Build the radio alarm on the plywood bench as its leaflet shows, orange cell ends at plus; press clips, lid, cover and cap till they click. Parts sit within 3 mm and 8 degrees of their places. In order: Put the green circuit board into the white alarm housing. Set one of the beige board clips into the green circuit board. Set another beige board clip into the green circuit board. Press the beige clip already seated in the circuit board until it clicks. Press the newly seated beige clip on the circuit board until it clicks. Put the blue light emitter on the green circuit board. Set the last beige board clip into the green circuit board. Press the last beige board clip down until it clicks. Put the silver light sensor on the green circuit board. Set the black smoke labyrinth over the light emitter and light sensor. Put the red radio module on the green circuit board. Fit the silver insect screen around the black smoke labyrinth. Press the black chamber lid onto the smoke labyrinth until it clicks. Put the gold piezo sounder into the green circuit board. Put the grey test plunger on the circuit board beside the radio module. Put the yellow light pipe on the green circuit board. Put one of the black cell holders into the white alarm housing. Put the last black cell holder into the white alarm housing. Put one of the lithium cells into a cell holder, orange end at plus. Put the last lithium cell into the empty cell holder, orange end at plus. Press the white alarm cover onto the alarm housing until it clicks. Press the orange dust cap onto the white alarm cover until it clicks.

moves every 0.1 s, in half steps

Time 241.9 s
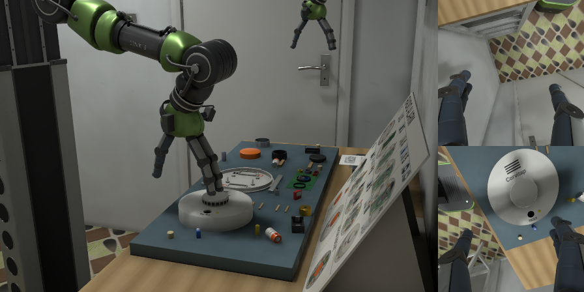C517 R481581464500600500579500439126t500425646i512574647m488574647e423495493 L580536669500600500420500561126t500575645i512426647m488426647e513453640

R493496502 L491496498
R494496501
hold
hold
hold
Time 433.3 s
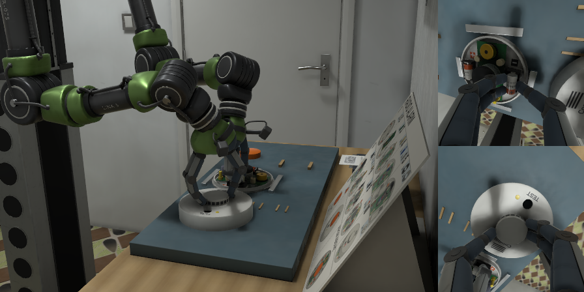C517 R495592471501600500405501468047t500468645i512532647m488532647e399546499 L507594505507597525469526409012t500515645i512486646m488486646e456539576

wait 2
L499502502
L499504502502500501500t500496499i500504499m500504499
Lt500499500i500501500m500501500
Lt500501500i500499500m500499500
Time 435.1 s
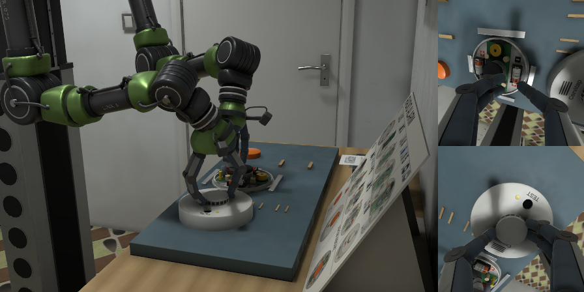C517 R495592471501600500405501468047t500468645i512532647m488532647e399546499 L507586505506596526468526409019t500519645i512482647m488483647e457538575

hold
hold
L500488510497500500500
R499496502 L502480524t500504500i500496500m500495500
R501488506500488500500 L508482556494500501500t500513500i500488500m500487500
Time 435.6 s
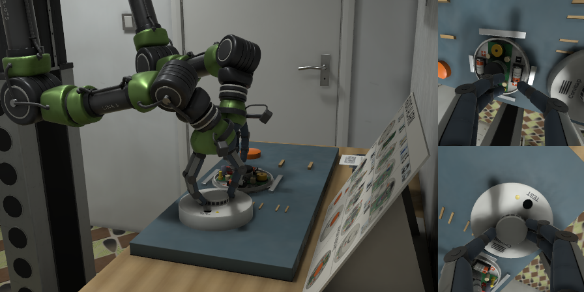C517 R495592471501600500405501468047t500468645i512532647m488532647e399546499 L507585506506597525469526409021t500519645i512481647m488482647e456539575

R502478511500472500500 L515492588490500503500t500520500i500480500m500479500
R505472521500448500500 L521504620486500502500t500518500i500481500m500481500
R509472529500428500500 L524512639485500504500
R511474533500414500500 L525518651484500505500i500494500
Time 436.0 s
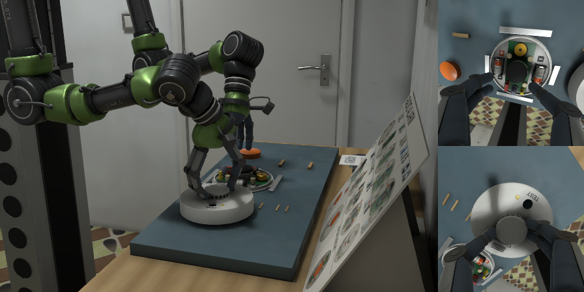C517 R496588473501600500414501449047t500468646i512532647m488532647e402546498 L510585521505598519468519407061t500539645i512462647m488461647e452542586

R512476534500406500500 L527522652484502505500t500502500m500498500
R511478533500402500500 L527526652482502504500
R511480533501402498500 L525528651483502502500
R509482534501402498500 L525530651483500502500
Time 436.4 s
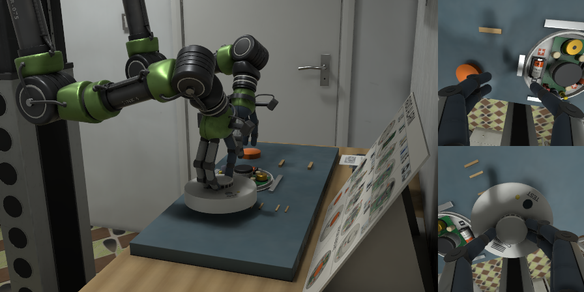C517 R498585478501600500450500414047t500468646i512532647m488532647e409545495 L514588544502600509467509406064t500541645i512460647m488460647e445545598

R510480537498404493500 L524532645485500504500
R509480539491410481500 L520532624488500503500
R509480542485416466500 L516532596490500503500
R506482542478420456500 L509522562
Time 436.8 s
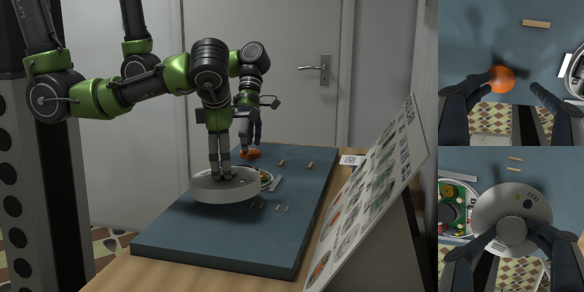C517 R500583483509600498497498400047t500468646i512532647m488532647e414544494 L518594563500600501467501406064t500541645i512460647m488460647e440545602

R505484541473422453500
R504484538467422453500 L499504514
R507486535465422457500
R506488532461422461500
